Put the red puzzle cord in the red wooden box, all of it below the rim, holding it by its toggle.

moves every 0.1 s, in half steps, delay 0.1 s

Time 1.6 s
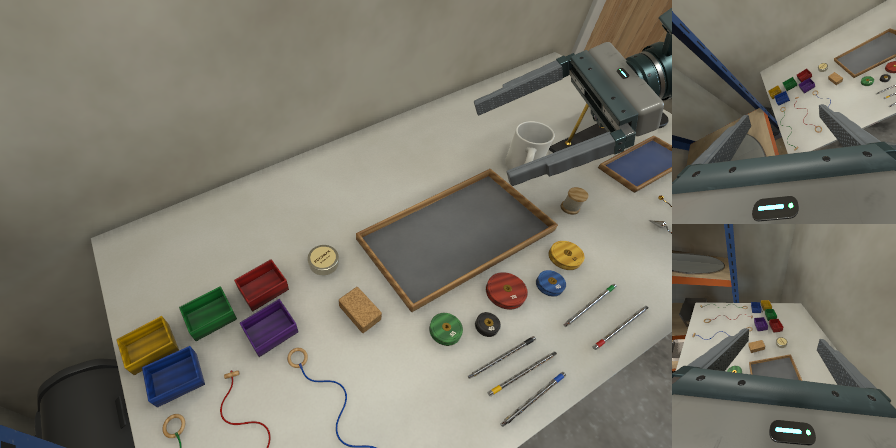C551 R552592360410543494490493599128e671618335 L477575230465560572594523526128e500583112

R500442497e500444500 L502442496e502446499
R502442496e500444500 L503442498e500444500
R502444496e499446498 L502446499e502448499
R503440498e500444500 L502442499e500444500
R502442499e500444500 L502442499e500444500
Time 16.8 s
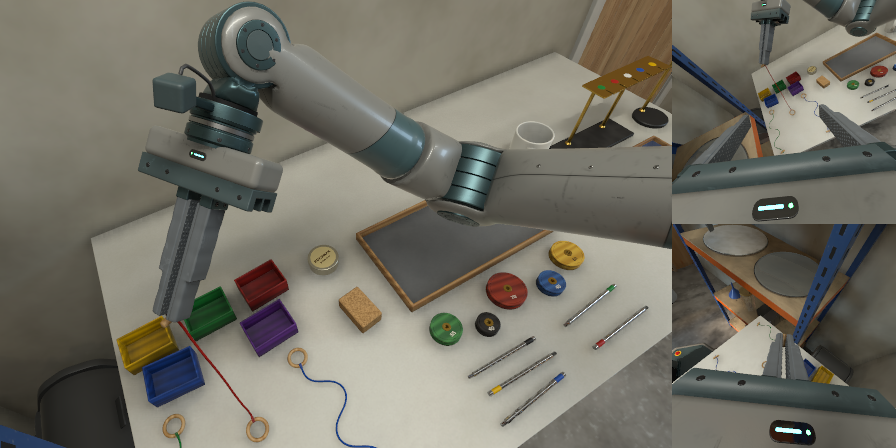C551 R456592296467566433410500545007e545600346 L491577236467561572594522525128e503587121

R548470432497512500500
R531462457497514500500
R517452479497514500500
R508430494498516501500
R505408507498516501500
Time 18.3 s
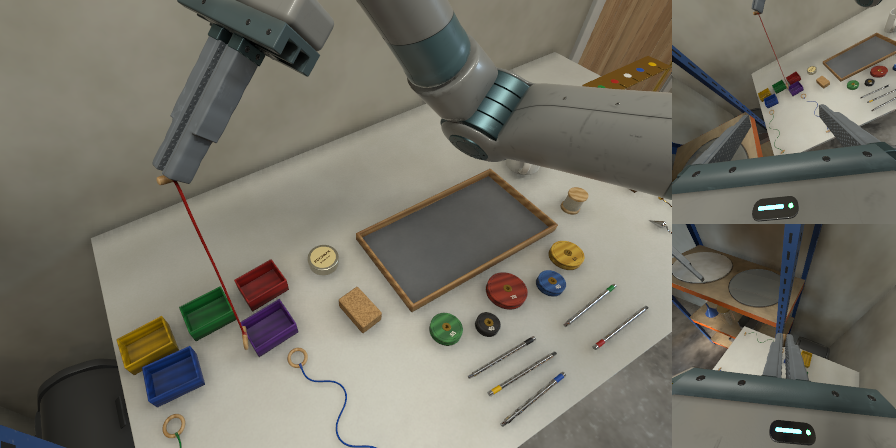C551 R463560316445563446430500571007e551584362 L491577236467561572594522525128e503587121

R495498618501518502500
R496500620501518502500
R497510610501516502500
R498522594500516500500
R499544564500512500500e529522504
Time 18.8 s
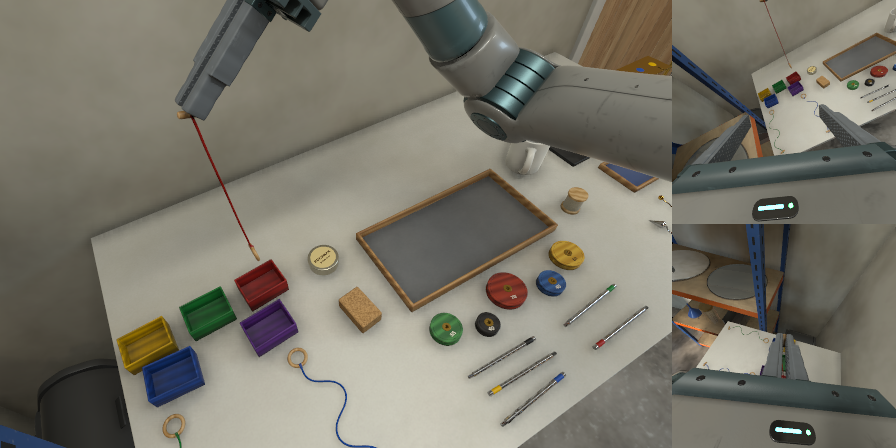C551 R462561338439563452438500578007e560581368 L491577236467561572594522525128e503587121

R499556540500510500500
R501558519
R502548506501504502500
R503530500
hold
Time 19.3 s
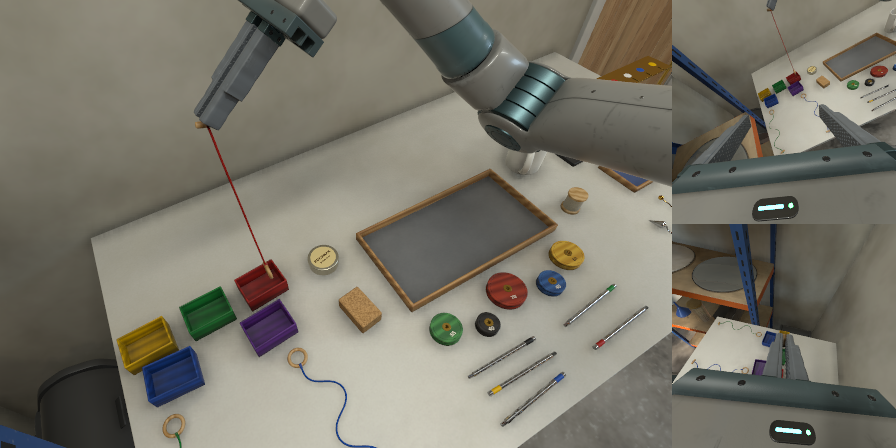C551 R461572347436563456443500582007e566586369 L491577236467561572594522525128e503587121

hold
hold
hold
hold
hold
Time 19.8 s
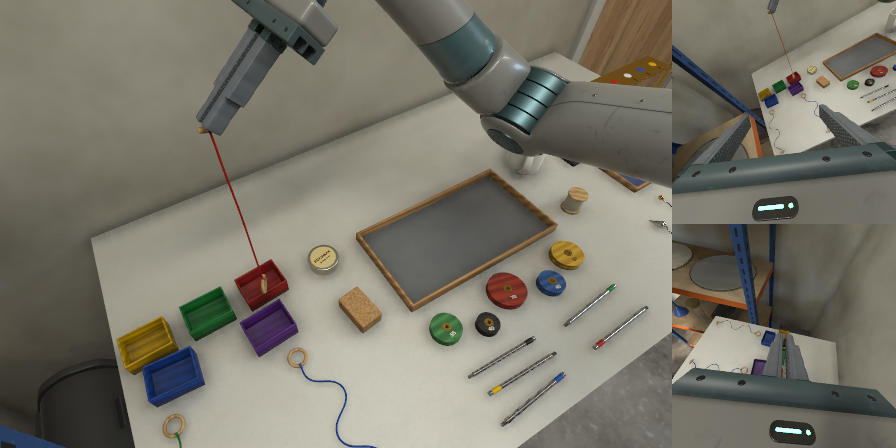C551 R461573347436563456443500582007e567588368 L491577236467561572594522525128e503587121

R504496495
hold
hold
hold
hold
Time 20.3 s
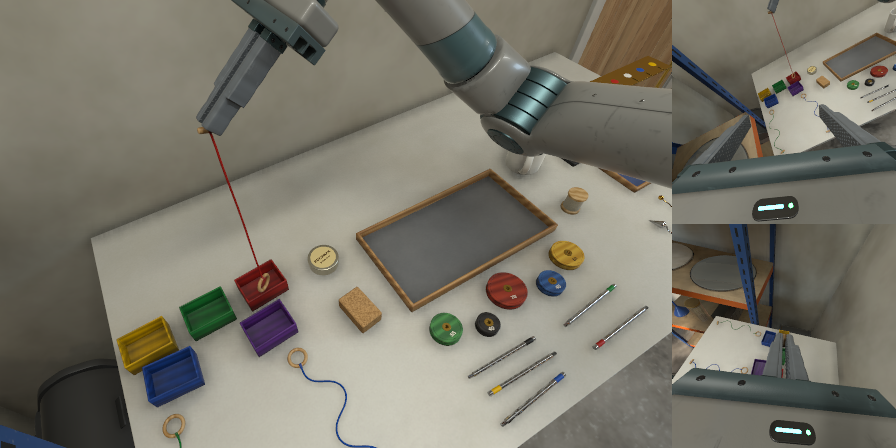C551 R461573347436563456443500582007e567588368 L491577236467561572594522525128e503587121

hold
hold
hold
hold
hold
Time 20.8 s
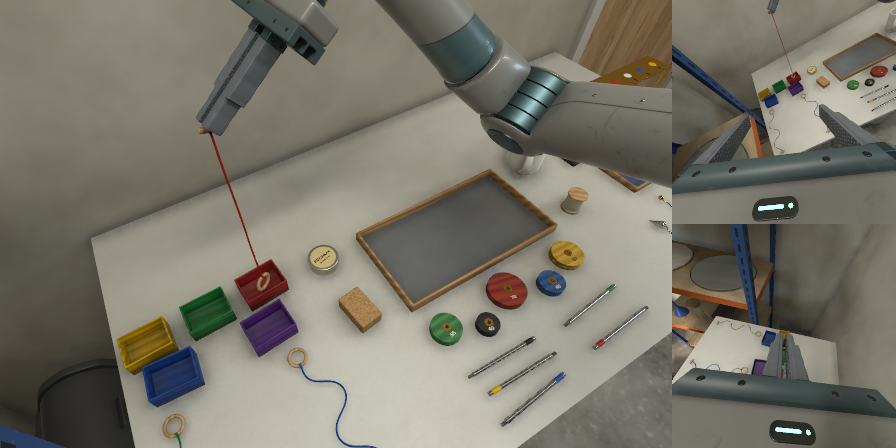C551 R461573347436563456443500582007e567588368 L491577236467561572594522525128e503587121

hold
hold
hold
hold
hold
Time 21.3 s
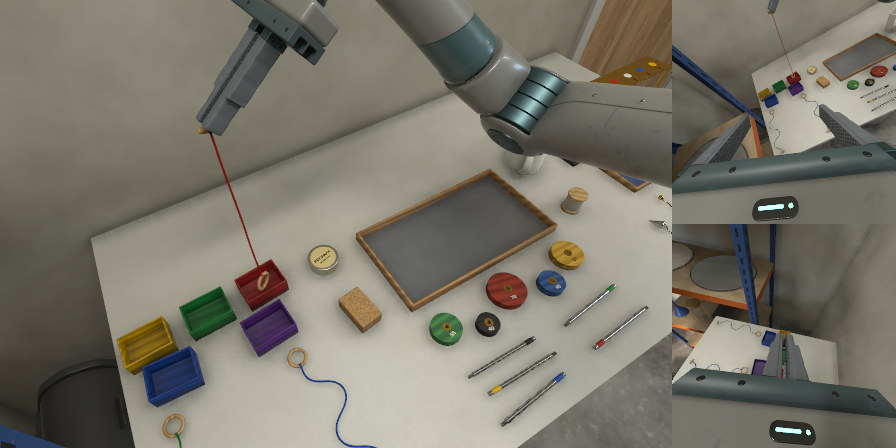C551 R461573347436563456443500582007e567588368 L491577236467561572594522525128e503587121

hold
hold
R505508497
R507518495
R505528497
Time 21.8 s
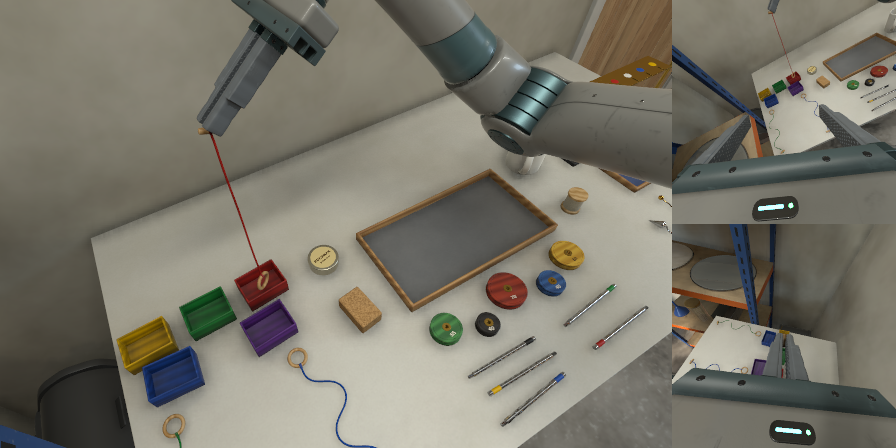C551 R462573347436563456443500582007e567588368 L491577236467561572594522525128e503587121

R497532500
R485534503
R474536508
R468536513
R470534516502502499500
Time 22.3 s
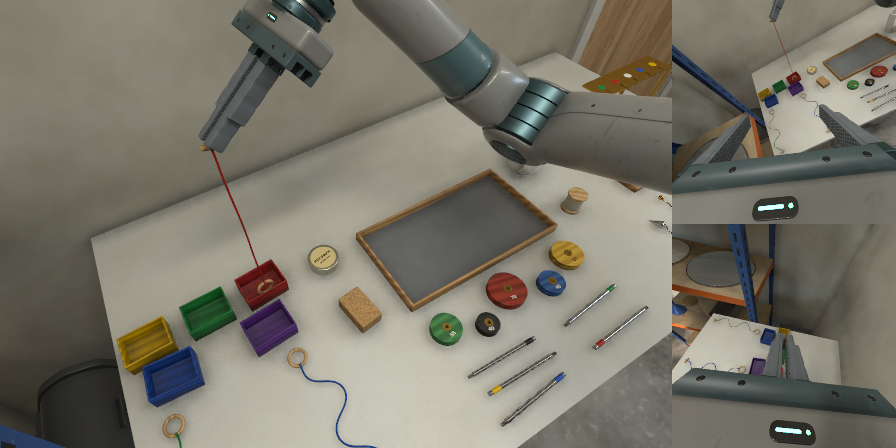C551 R459581348436563455443500582007e568591367 L491577236467561572594522525128e503587121

R481534511
R498534504
R512538496502500499500
R521544492
R526550492503500498500
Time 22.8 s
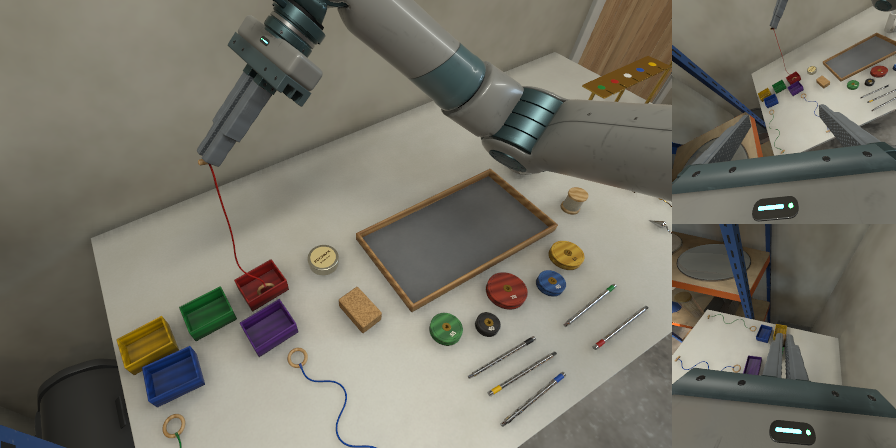C551 R457588350436563456444500583007e568594365 L491577236467561572594522525128e503587121

R524560493502500496500
R517570493502500496500
R508580494504500495500
R500588497504500495500
R496592501504500495500
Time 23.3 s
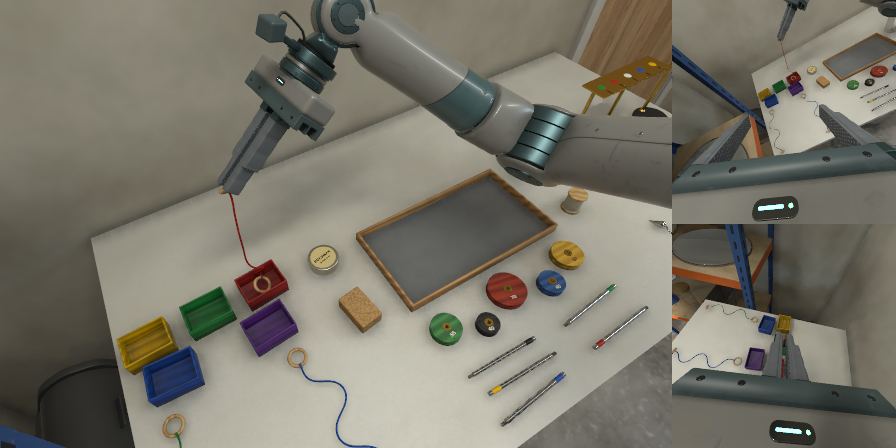C551 R460602349438566457444500583007e574600364 L491577236467561572594522525128e503587121

R497594500504500495500
R499594498504500495500
R502594499505500494500
R502594499505500494500
R502594496
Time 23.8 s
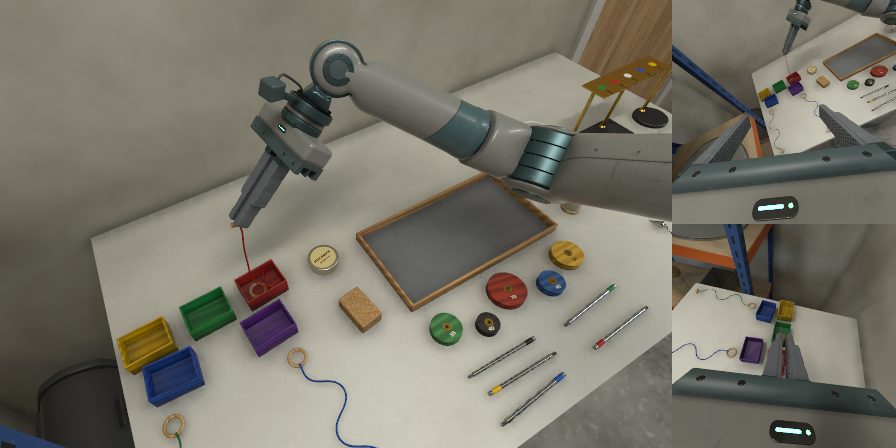C551 R459621349440569459443500582007e576606360 L491577236467561572594522525128e503587121

R503594498504500495500
R503592498
R503592498502502496500
R502580499503502498500
R502562499
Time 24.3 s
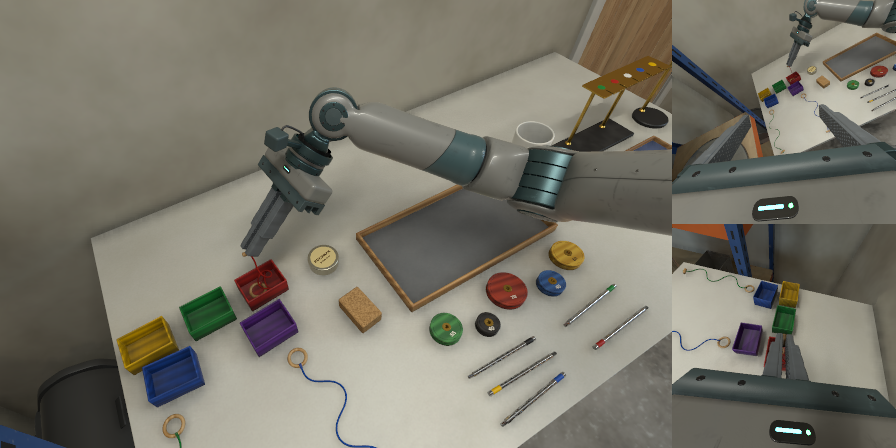C551 R459639349443571460443501582007e578612356 L491577236467561572594522525128e503587121

R502538496
R503518498
hold
hold
hold
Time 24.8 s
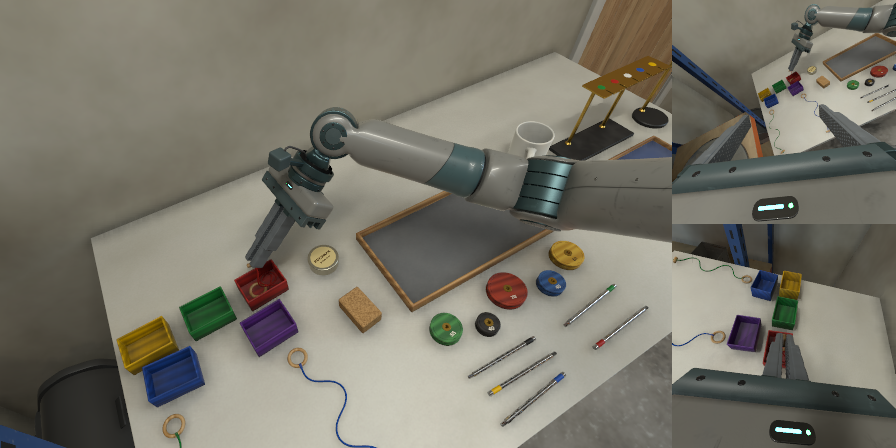C551 R459648349443572461444500583007e579614354 L491577236467561572594522525128e503587121

hold
hold
hold
R500496500
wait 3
R501504494
R500510490
R500526486
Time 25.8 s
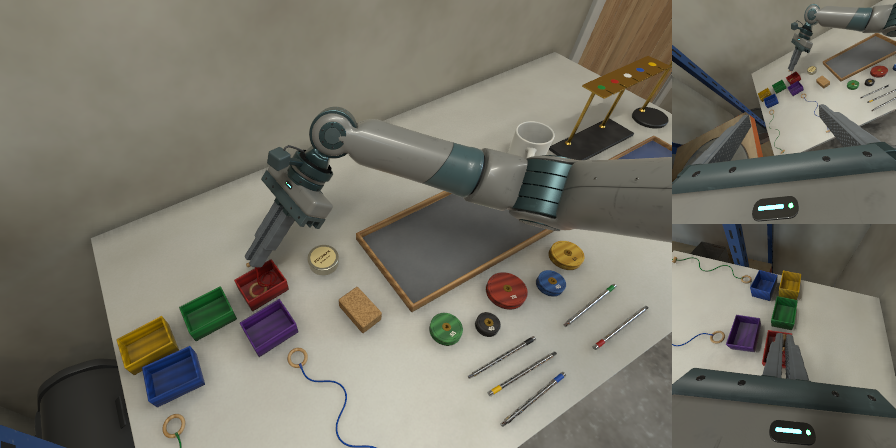C551 R459648349443572461444500583007e579614353 L491577236467561572594522525128e503587121

R500536486
R500546486
R499548488
R500546490
R503542493
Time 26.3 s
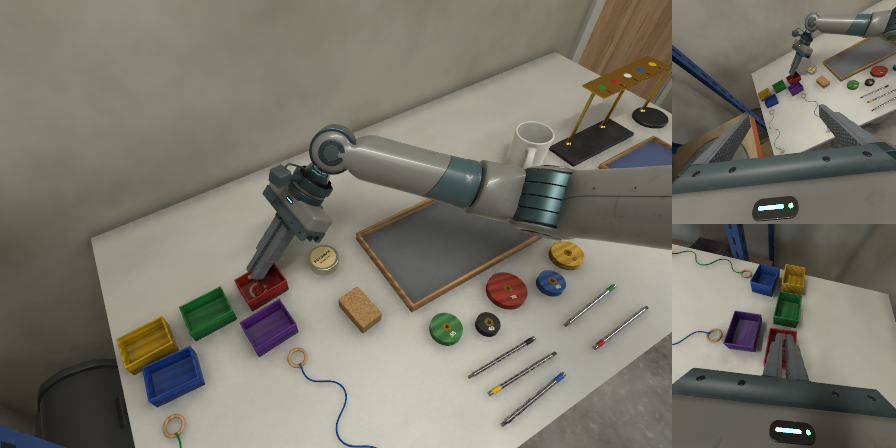C551 R458654347443572461444500583007e579617351 L491577236467561572594522525128e503587121

R502532496
R502522496
R502512499
hold
hold
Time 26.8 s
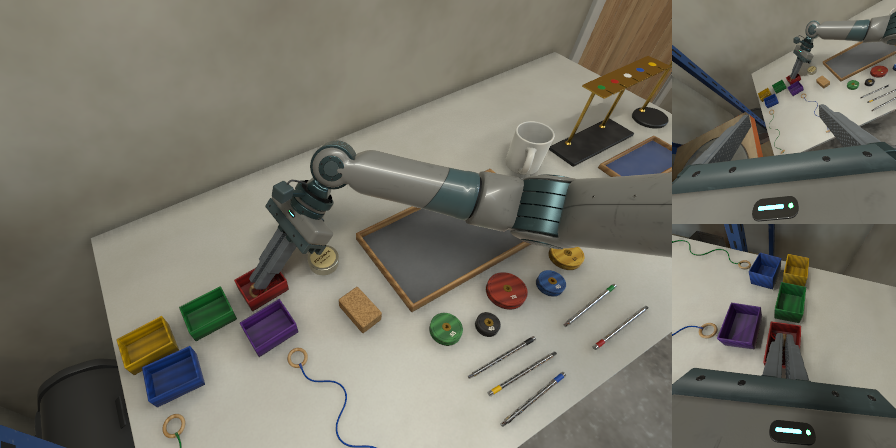C551 R458662346443572461444500583007e579619348 L491577236467561572594522525128e503587121

hold
R502496499500500500510
R503496498500500500506
hold
hold
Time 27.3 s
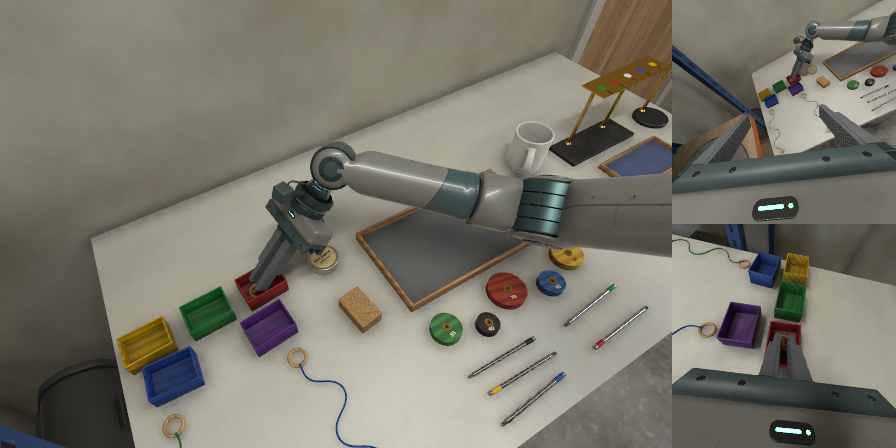C551 R458662346443572461444500583013e579619348 L491577236467561572594522525128e503587121

hold
R500490497
R502480499
R503464500
R507450503
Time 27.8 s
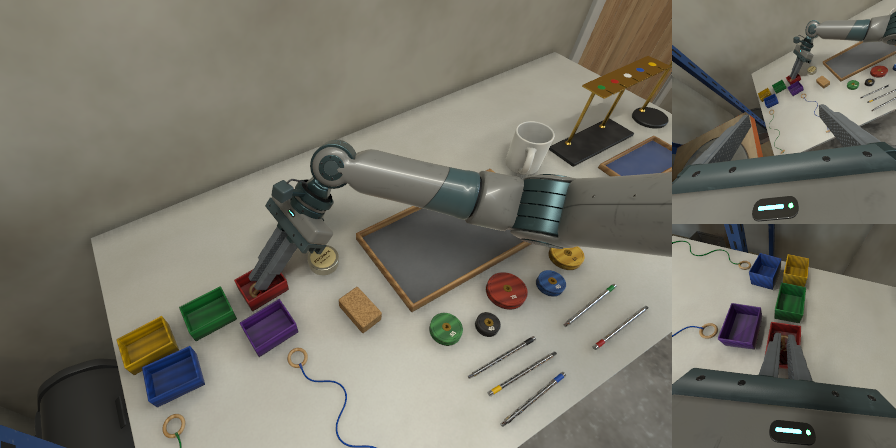C551 R458661346443572461444500583013e579619349 L491577236467561572594522525128e503587121

R515434507
R520422511500500500538
R529416517
R534414520500500500540
R537424521500498500532
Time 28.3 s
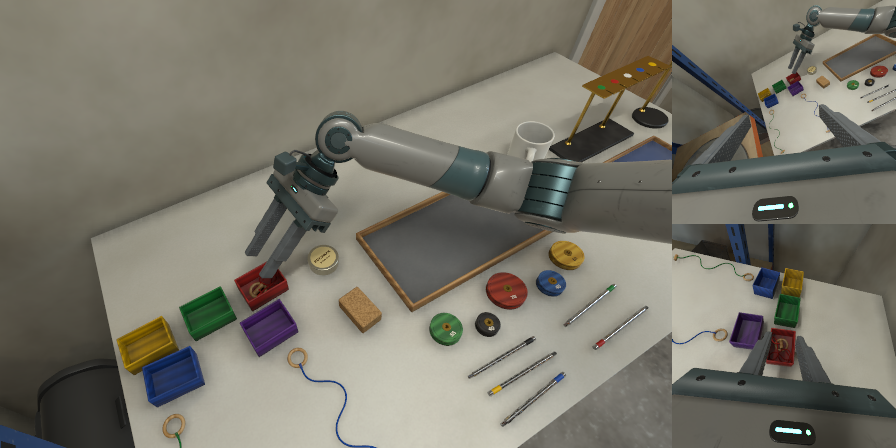C551 R462647349443572461444500583055e581615353 L491577236467561572594522525128e503587121

R533434519500498500526
R526452513
R520466511
R513480505
R508488501
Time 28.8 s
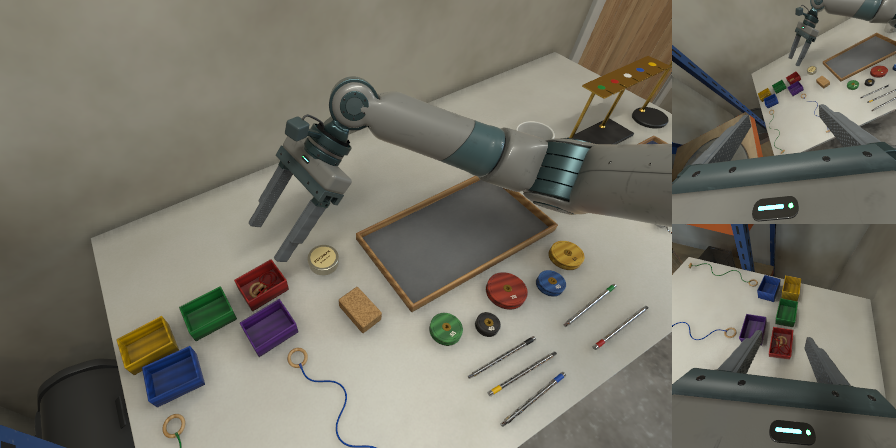C551 R467637352443572461443500582080e585611358 L491577236467561572594522525128e503587121

hold
hold
hold
hold
hold
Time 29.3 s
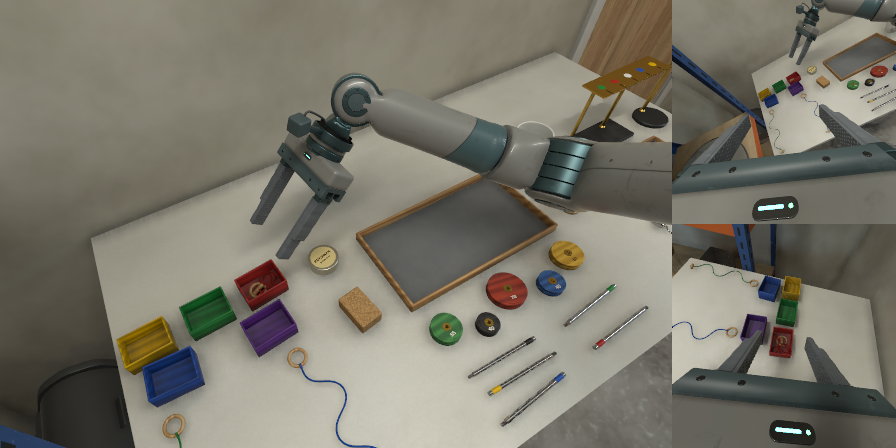C551 R468636353443572461443500582080e585610359 L491577236467561572594522525128e503587121

hold
hold
hold
hold
hold
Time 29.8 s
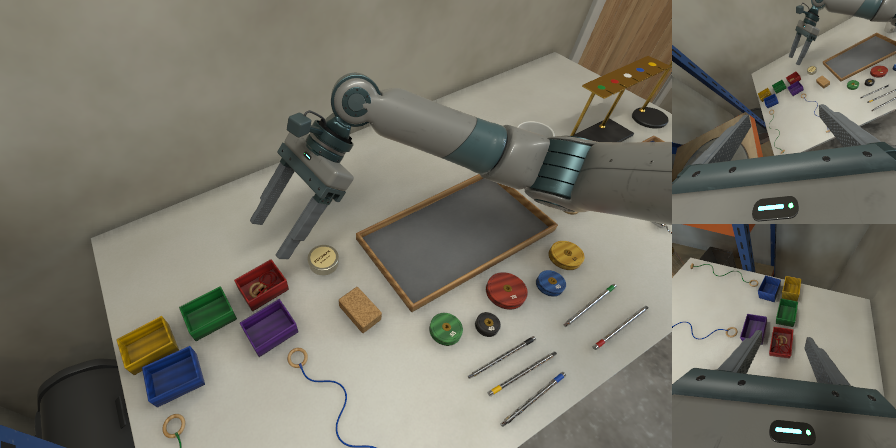C551 R468636353443572461443500582080e585610359 L491577236467561572594522525128e503587121

done
